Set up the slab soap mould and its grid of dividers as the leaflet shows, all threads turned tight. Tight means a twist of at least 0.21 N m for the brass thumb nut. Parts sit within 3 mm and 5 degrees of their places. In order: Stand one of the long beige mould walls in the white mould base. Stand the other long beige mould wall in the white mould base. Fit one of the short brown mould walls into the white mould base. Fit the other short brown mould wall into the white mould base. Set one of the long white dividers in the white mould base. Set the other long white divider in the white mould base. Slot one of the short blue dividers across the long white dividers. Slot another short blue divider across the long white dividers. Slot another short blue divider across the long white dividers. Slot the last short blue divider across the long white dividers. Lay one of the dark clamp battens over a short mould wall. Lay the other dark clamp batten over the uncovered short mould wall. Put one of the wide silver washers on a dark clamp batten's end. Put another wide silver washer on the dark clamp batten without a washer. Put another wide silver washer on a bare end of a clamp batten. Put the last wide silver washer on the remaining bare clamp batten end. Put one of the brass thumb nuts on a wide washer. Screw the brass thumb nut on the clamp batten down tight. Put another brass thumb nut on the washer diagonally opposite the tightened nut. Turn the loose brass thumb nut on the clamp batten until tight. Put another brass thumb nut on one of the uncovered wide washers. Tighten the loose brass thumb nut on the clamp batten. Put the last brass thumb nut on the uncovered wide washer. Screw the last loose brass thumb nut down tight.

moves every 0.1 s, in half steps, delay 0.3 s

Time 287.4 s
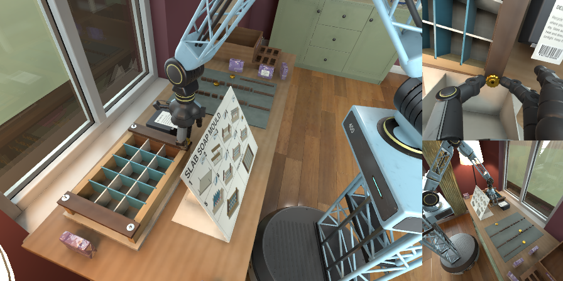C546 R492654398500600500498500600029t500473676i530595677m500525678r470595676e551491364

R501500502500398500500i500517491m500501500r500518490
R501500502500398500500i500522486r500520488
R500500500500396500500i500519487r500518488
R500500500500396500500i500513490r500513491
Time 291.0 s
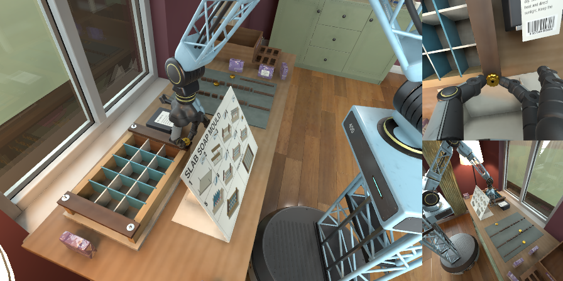C546 R493654397500600500563500577024t500476676i530600675m500523677r470599675e549494352

Rt500509497m500488496
R501500502500496500500t500503499m500496499
R501500502500484500500t500499500m500501500r500501500
R501500502500450500500
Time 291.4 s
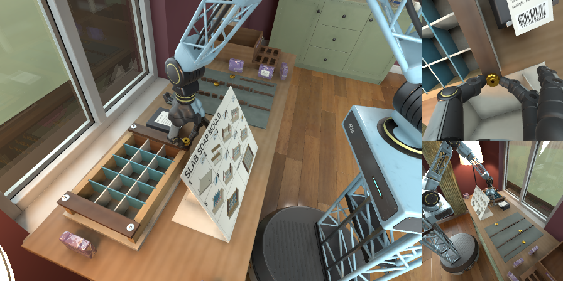C546 R493654397500600500571500570024t500476676i530599675m500523677r470598675e548494350

R501500502500416500500m500501500
R499500503500400500500t500499500m500501500r500499500
R498498501500396500500t500498500m500503500
R500498500500396500500t500496500
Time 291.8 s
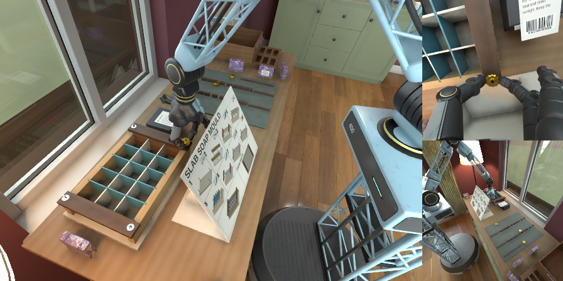C546 R493654398500600500552500585027t500474676i530599675m500524678r470599675e549494353

R502500499500396500500
R502500499500396500500i500508495r500509495
R500500500500396500500i500514491m500501500r500516490
R498498501500396500500i500515490r500520487
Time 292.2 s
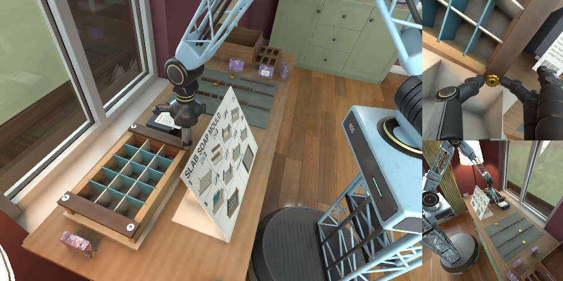C546 R493654398500600500470500595033t500470676i530599675m500527678r470598675e552490366

R499500503500396500500i500515489r500516489
R500500500500398500500i500512491r500511491
R502500499500398500500i500509493r500506495
R500500500500396500500r500503497
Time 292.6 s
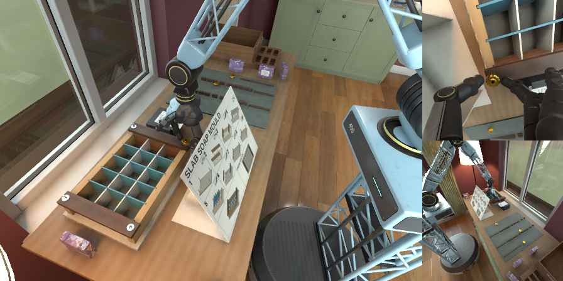C546 R492654398500600500412500548035t500469676i530615665m500528678r470618663e555489377

R501500502500396500500r500505496
R501500502500398500500i500501499
R500500500500404500500
R500500500500438500500r500501499
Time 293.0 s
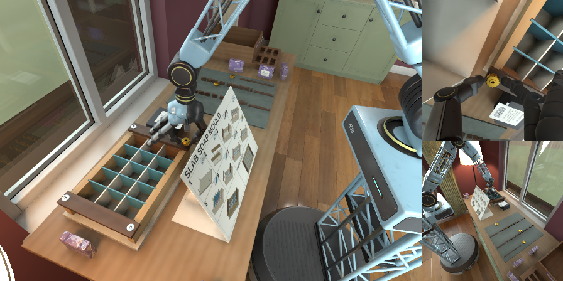C546 R492654398500600500403500474035t500469676i530624658m500528678r470622659e558489388

hold
hold
hold
R500500500500504500500t500503499m500499500
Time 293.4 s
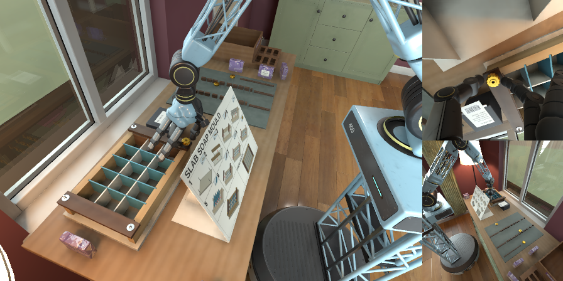C546 R493654398500600500425500433035t500469676i530623658m500528678r470625657e559490395

R500500500500514500500t500506499m500496500
R500500500500548500500
R500500500500582500500t500505500m500496500
R500498500500600500500t500504500m500501500
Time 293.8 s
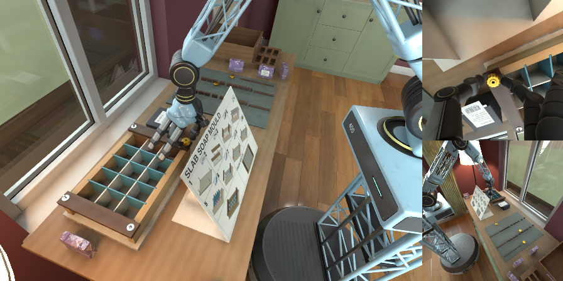C546 R493654398500600500424500435034t500470676i530623658m500528678r470625657e559490394

R500498500500604500500t500501500m500497499
R502500499498606501500t500504498i500499501m500491497r500496503
R501500497498604501500t500509497i500495504m500484495r500493506
R501500497499604498500t500511496i500491507m500483494r500493506
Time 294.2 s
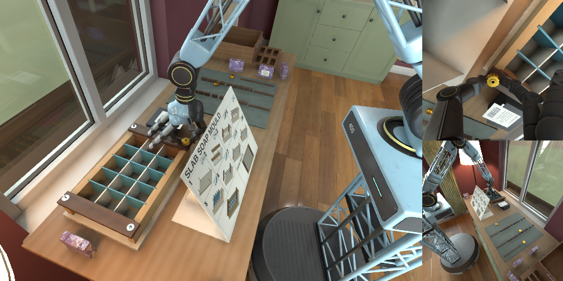C546 R493654398500600500400500498028t500475676i530623658m500526678r470625657e557489385

R500500500499604498500i500492507r500492506
R500500500500604500500i500492506m500483495r500492506
R502500499500604500500i500492505m500484495r500492506
R502500499500604500500i500492505r500492505
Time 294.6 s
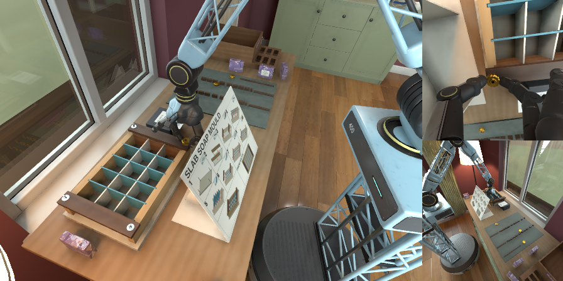C546 R493654398500600499427500568024t500476675i530616664m500523677r470617663e554489374

R502500499500604500500i500492505r500492505
R502500499500604500500i500492505r500492505
R502500499499604498500i500493504r500492505
R502500499499604498500
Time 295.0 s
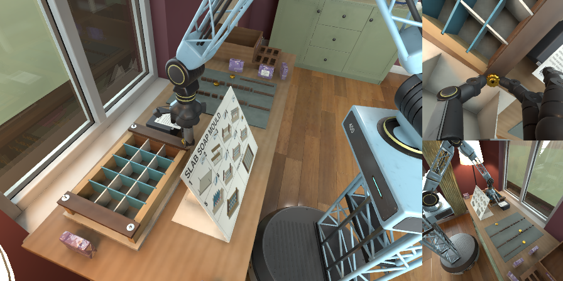C546 R493654398499600500494500600024t500476675i530606671m500523677r470607670e551491363

R502500499500596500500
R502500499500560500500i500498501r500499500
R502500499500522500500
hold
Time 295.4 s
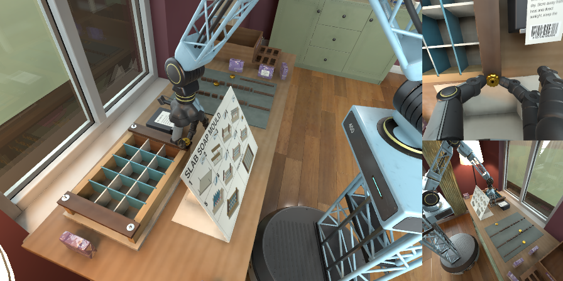C546 R492654398500600500564500577024t500476675i530600674m500523677r470599675e549494352

Ri500498500r500498501
Rt500508497i500499500m500488496
R503500501500496500500t500503499i500501500m500496499r500499500
R502500499500484500500t500499500m500501500r500501499
R502500499500450500500
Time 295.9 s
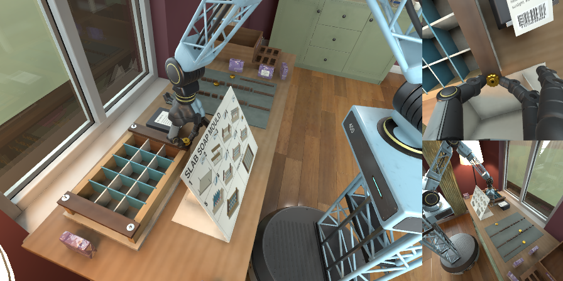C546 R492654397500600500571500570024t500476675i530597675m500523677r470598675e548494350

R501500502500416500500t500499500
R499500503500398500500t500499500m500501500
R498498501500394500500t500497500m500502500
R500498500500394500500t500497500
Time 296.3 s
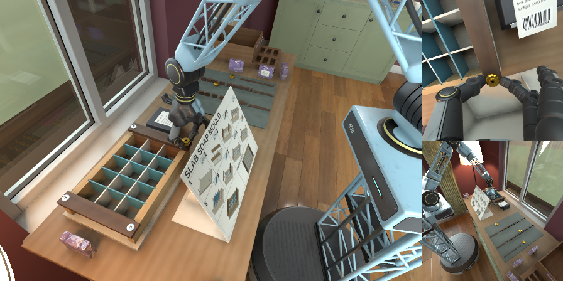C546 R493654397500600500553500585027t500474675i530599675m500525678r470598675e549493355

R500500500500396500500m500502500
R498500501500398500500i500502499r500502499
R500500500500398500500t500499500i500512492r500513493
R501498502500396500500t500499500i500514491m500501500r500516490
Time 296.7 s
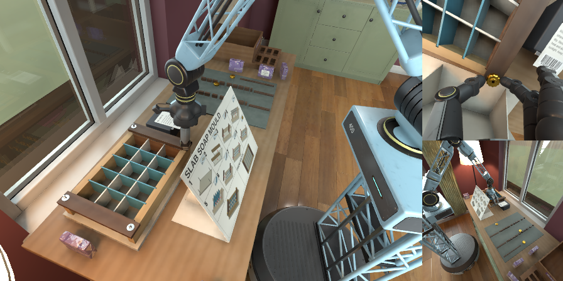C546 R493654397500600500479500598032t500471676i530599675m500526678r470599674e552490366

R501500502500396500500i500515490r500516489
R499500503500396500500i500515489r500514490
R500500500500396500500i500512491r500510493
R500500500500396500500r500506495
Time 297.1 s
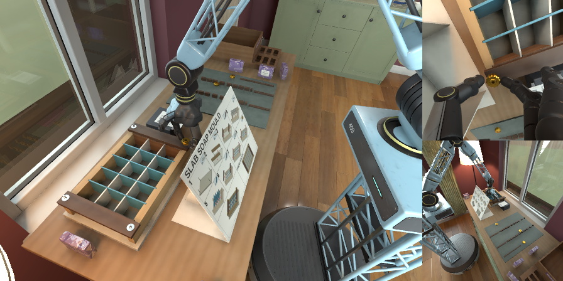C546 R493654398500600500417500556034t500470676i530610668m500528678r470611667e555489377

R500500500500398500500
R501500502500398500500i500501499r500502498
R501500502500404500500i500501499
R501500502500438500500
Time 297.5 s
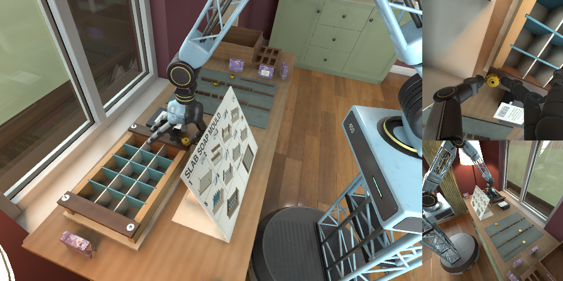C546 R492654398500600500401500483035t500470676i530624658m500528678r470623658e557489388

hold
hold
hold
R500500500500504500500t500501500m500499500
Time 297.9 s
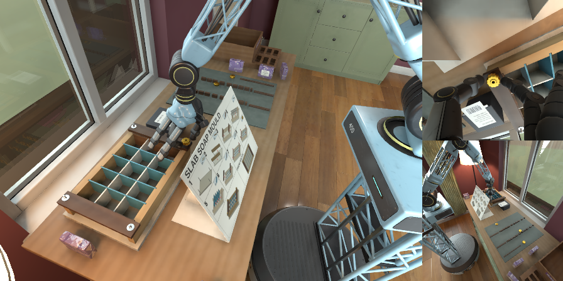C546 R493654398500600500425500434035t500470676i530625657m500528678r470624657e559490394

R500500500500514500500t500504500m500495500
R499500498500548500500
R500500500498584501500t500504500m500495500
R499500498498600501500t500504500m500501500
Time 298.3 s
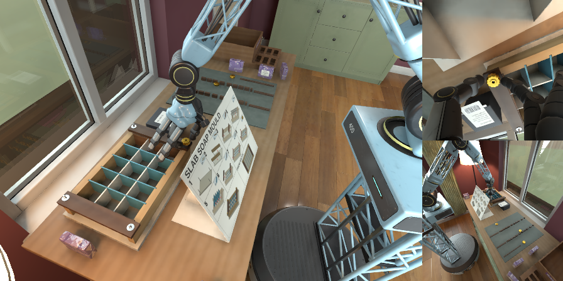C546 R493654398500600500424500435034t500470676i530625657m500528678r470624657e559490394

R502498499500604500500t500501500m500497499
R502498499500604500500t500505498i500497503m500491497r500496503
R501500497500604500500t500509497i500493506m500484495r500493506
R500500500499604498500t500510496i500493506m500482494r500492506
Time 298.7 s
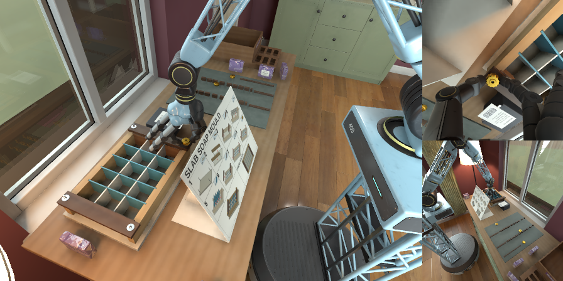C546 R492654398499600499401499489028t500474676i530625657m500525678r470624657e557489385

R500500500499604498500t500510497i500492506r500492506
R500500500500604500500i500492506r500492506
R502500499500604500500i500492506r500492505
R502500499500604500500i500492505r500492505
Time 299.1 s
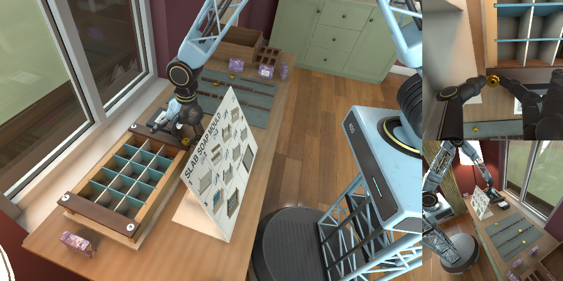C546 R492654398500600499421500561024t500475675i530618662m500522678r470617663e554489374

R502500499500604500500t500510497i500492505r500492505e489508455
R502500499500602500500i500493504r500492505
R502500499499602498500i500492504r500492505
R502500499499604498500r500491504
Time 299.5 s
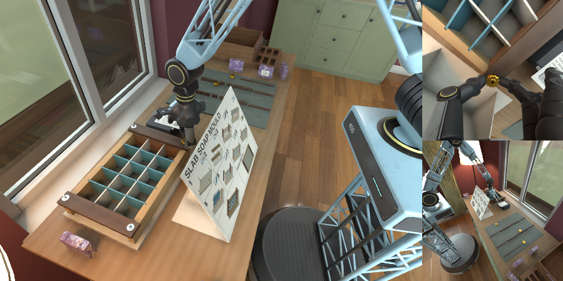C546 R492654398500600500485500599024t500475675i530608670m500522678r470608669e551491363

R502500499500598500500i500494503
R502500499500562500500i500494503r500496502
hold
R502500499500502500500
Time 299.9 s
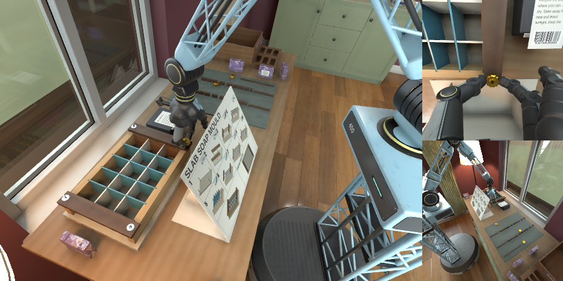C546 R492654398500600500557500582024t500475675i530600674m500522678r470597675e549494353

R502500499
Rt500507498m500490497r500499500
R502500499500494500500t500502499m500496499r500499500
R502500499500484500500t500499500i500501500m500501500r500501500
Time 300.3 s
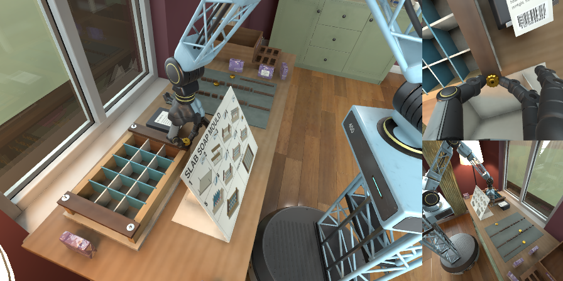C546 R492654398500600500571500570024t500475675i530595676m500522678r470595676e548494351

R502500499500450500500
R500500500500416500500t500499500
R499500503500398500500t500499500i500499500m500500499
R498500501500396500500t500497500m500502500
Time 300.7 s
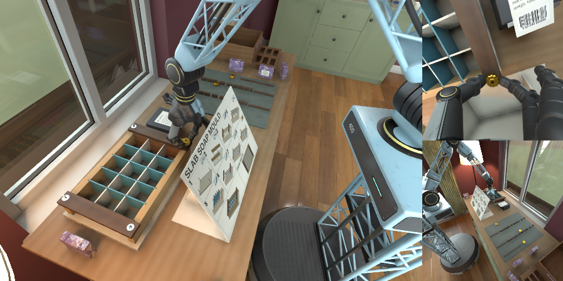C546 R492654398500600500568500573026t500474676i530595676m500523678r470595676e548494352

R500500500500396500500t500496500m500503500
R500498500500396500500m500503500
R501498502500396500500t500499500i500507496r500506496
R501498502500396500500t500499500i500517491m500501500r500515491
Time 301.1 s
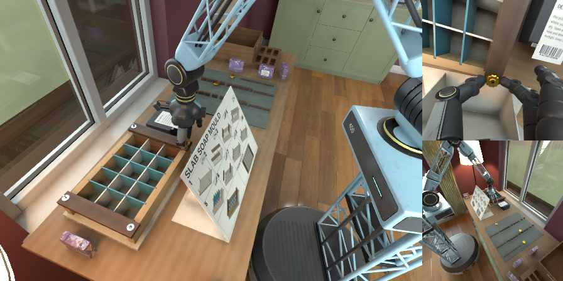C546 R492655397500600500498500600030t500472676i530595676m500526678r470596676e551491364

R501500502500396500500i500520488r500517490
R500500500500396500500i500518488r500519487
R500500500500396500500i500513490r500514490
R500500500500398500500i500509493r500510492
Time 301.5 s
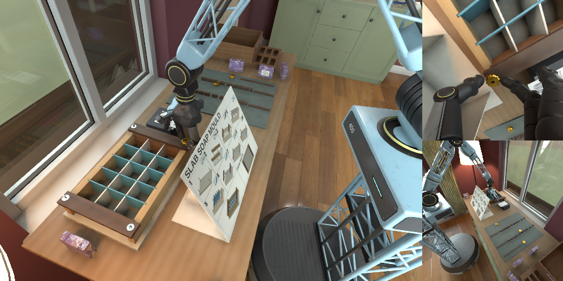C546 R493654398500600500429500571035t500470676i530606671m500528678r470605671e554489375

R501500502500398500500i500506495r500506495
R501500502500398500500
R501500502500396500500
R500500500500404500500
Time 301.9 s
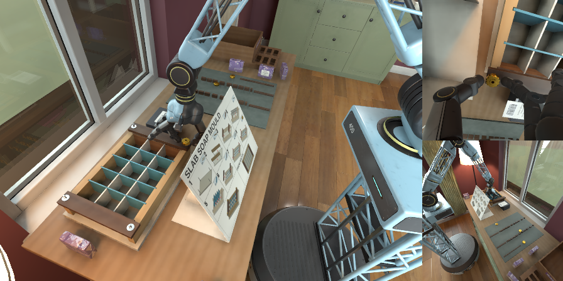C546 R492654398500600500400500503035t500470676i530622659m500528678r470622659e557489386

R498500501500440500500
R500500500500478500500
hold
hold
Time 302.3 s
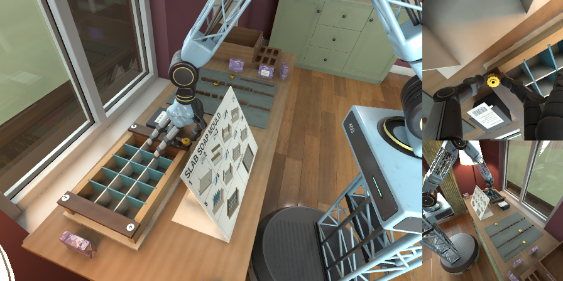C546 R493654398500600500422500437035t500470676i530624657m500528678r470624657e559490395

R500500500500504500500t500501500m500499500
R500500500500514500500t500505500m500496500
R499500498498548501500
R500500500498582501500m500496500
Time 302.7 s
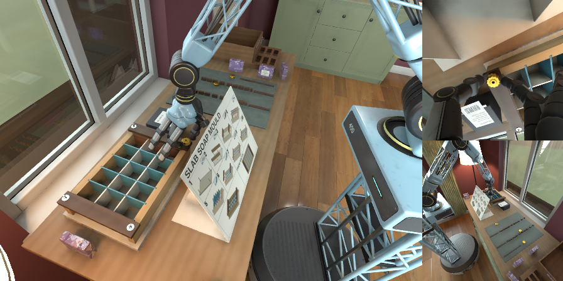C546 R493654398500600500425500434035t500470676i530624657m500528678r470624657e559490395

R500500500500600500500t500504500m500496500
R500500500500604500500t500505500m500501500
R500500500500604500500t500499500m500499500
R500500500500604500500t500504499i500498502m500493498r500499501
